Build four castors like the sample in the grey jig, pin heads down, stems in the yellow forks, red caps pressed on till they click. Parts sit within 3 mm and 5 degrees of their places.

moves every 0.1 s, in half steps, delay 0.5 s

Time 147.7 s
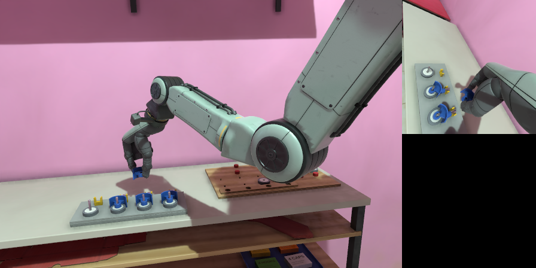C514 R453575435501600500427501569016t519532649i520581650m509553578r486551570e538538359

R470516480
R487514493500502500500
R496510499
R499506498
hold
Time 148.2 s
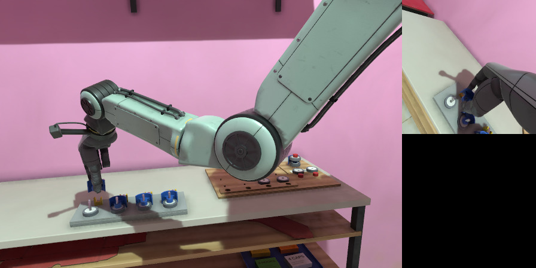C514 R427578418500600500450500587016t519532649i520581650m508553578r486551570e520533351

hold
hold
R500506500503498497500
R499512498505496495500
R499514498505498497500
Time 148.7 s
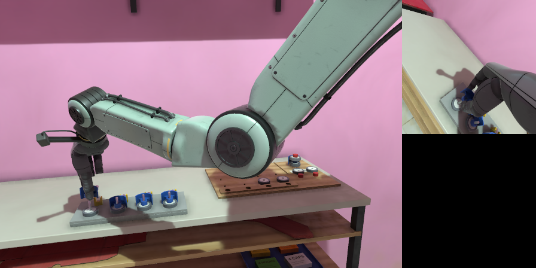C514 R425580417500600500451500587016t519532649i520581650m509553578r486551570e519532351

R501516498502500499500
R502526501
R502534501
R500528500
R500516500
R500506500
